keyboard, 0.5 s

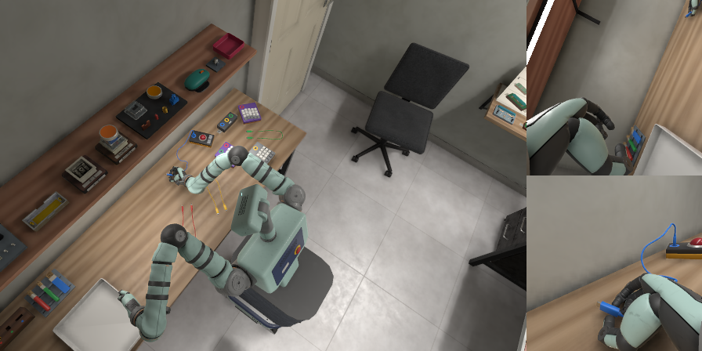R -311 1532 765, -82 57 -2, -2 0 100, 6, tips 15 26 91, 15 52 92, 5 36 62. L -348 1292 125, -45 89 2, 62 33 -71, 14, tips 14 -21 90, 14 -58 91, 5 -36 62. Base. Camera 1533, 10 88 46, 99 -12 0

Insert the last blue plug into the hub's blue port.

R> j1 x5 thumb 0 3 0 index 0 -2 -1 L> x1
